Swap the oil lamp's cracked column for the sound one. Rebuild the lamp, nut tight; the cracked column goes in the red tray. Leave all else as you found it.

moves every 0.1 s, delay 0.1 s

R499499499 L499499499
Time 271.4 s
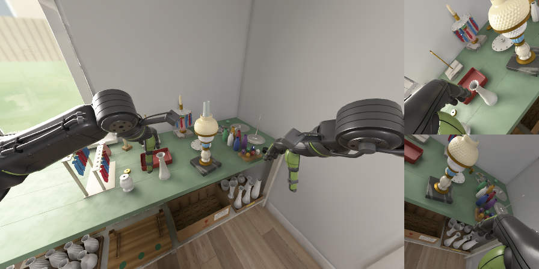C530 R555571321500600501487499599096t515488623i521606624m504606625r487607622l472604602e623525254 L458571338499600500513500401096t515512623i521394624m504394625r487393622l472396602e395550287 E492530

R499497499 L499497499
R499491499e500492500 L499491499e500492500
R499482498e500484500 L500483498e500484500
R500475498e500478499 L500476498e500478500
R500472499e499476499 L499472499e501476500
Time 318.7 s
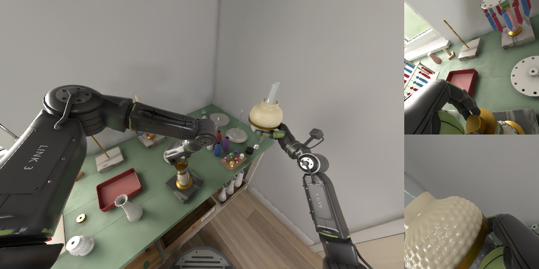C543 R565593363420511558559500581072t514505624i523592625m505593625r490543556l478541551e589623246 L476614334499600500597501475020t514471625i524436626m506436626r490457556l478458551e433540312 E501543

Lt503487496i499506498m500505498
L499499499500502500500t501494499i499503499m500502499
Lt500501500i500499500m500499500
L498499499500505499500t500503500i500498500m500498500
L498499499500520499500t500505500i500496500m500496500
L499499499500537500500t501508500i500492500m500492500r500501502l500501501e484489495
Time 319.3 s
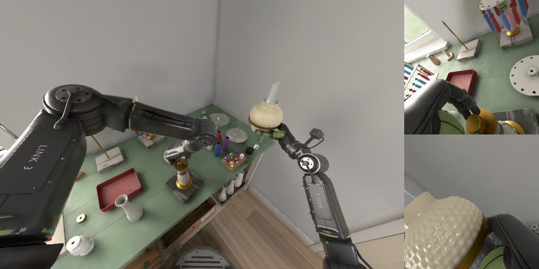C543 R565593363420511558559500581072t514505624i523592625m505593625r490543556l478541551e589623246 L476614334500600500595500468025t514474625i524434626m506433626r490457556l478458551e431539311 E501543

L499499498500548500500t501506500i500494500m500494500r500502506l501502505
L499499498500553499500t501503500r500501504l500501504e466486488
L498498498501555499500t500500499r501503504l500501503
L498498498501555499500t500499500m500501500r501502504l500500502e456494481
L499499498500556500500t500499500
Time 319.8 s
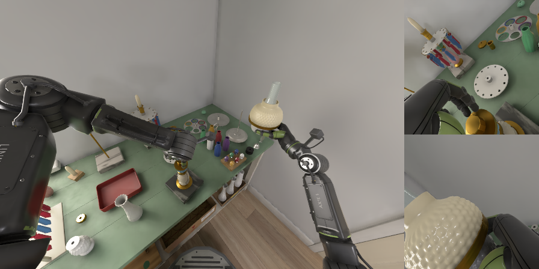C543 R565593363420511558559500581072t514505624i523592625m505593625r490543556l478541551e589622246 L476614334500600500531500405037t515479624i524428626m506427626r490460561l478460555e412533304 E501543

L499499499500556500500r500500502l501500502e456497475
L499499499500552499500r499499502l501501503
L499498499500548499500e477490480
L499498499500539499500
L499498500501527499500r500500501
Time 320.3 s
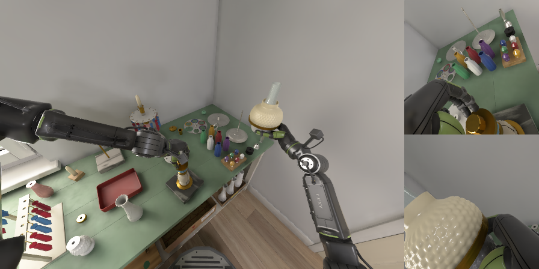C543 R566593363420511558559500581072t514505624i523592625m505593625r490543556l478541551e590623246 L476614333499600500440499420036t515479625i524428626m506428626r490460565l479461559e398529294 E501543

L500499500500518499500e508482499
L499499499500516499500
L499499500500516500500
L499499499500516500500e508494502
L500498500501516500500
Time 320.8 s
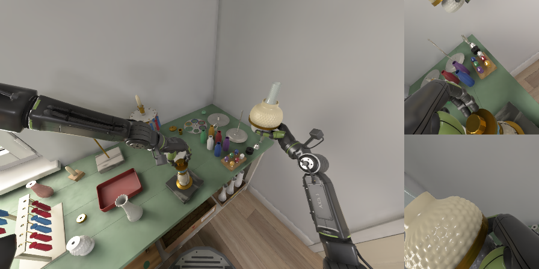C543 R566594363420511558559500581072t514505624i523592625m505593625r490543556l478541551e590623246 L476614334499600500416499445036t515479625i524428626m506428626r490460566l479461559e402521293 E501543

L499500499500520500500
L498499498500525500500
L497499498500529499500
L499498498501531499500
L500499498501538499500
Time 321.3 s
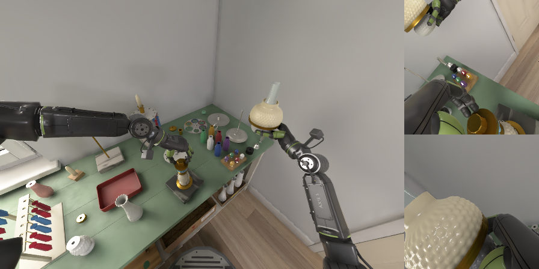C543 R566593363420511558559500581072t514505624i523592625m505593625r490543556l478541551e590623246 L476614334499600500402499479036t515479625i524428626m506428626r490460566l479461559e394537294 E501543

L500499499500546500500e520524519
L500499499500552500500
L500499499501555499500e539514526
L500500498500557499500
L499499498500557500500e550503523
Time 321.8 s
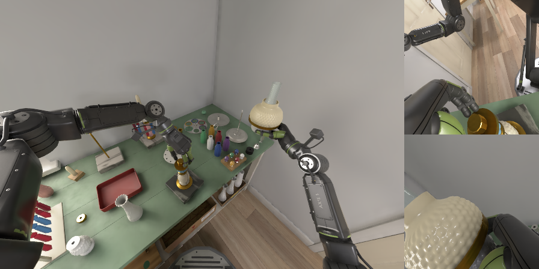C543 R566594363420511558559500581072t514505624i523592625m505593625r490543556l478541551e590623246 L476614334501600500426501568036t515479625i524428626m506428626r490460566l479461559e409551306 E501543

L499500498501557501500
L499499498502556501500
L499499498501557501500e542497510
L498499499501557501500
L497499500501552501500e528492504
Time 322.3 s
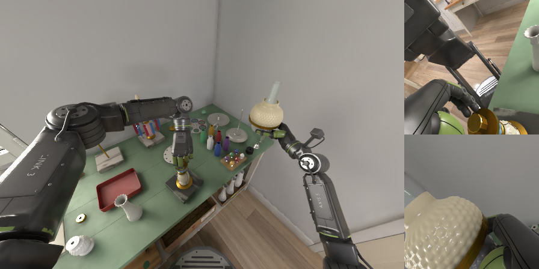C543 R565593362420511558559500581072t514505624i523592625m505593625r490543556l478541551e589623246 L477614333501600499511501599036t515479625i524428626m506428626r490460566l479461559e428551312 E501543

L497500499501545500500
L498498499501530500500
hold
L498499499501502501500
hold
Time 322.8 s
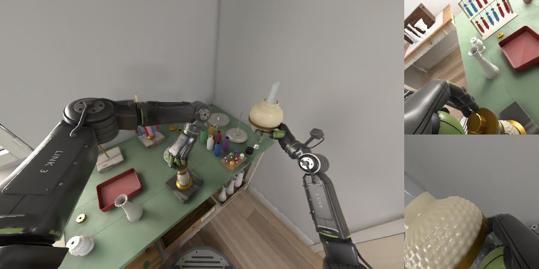C543 R565593362420511558559500581072t514505624i523592625m505593625r490543556l478541551e589623246 L476614334500600499570500572036t515479625i524428626m506428626r490460566l479461559e435548313 E501543

L499499499t500497500i500503500m500503500
Lt500494500i500506500m500506500
hold
Lt500495500i500506500m501506500
Lt500495500i500506500m501506500
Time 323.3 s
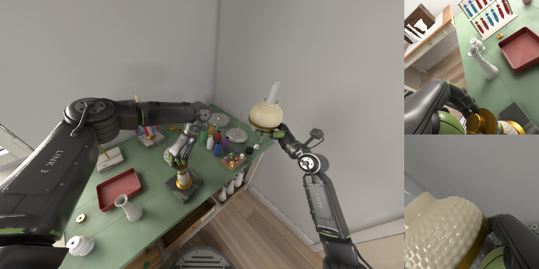C543 R565593362420511558559500581072t514505624i523592625m505593625r490543556l478541551e589623246 L476614334500600500569501572025t515473625i524433626m506433626r490460566l479461559e436548313 E501543

Lt500495500i500506500m500501500
Lt500496499i499503499m500503498
Lt501491497i499504498m499505497r500499498l500499498
Lt501488496i498506498m500507497r500500497l501500497
L499499499500486500500t501490497i499505498m500506498r500500497l501500497e500500500
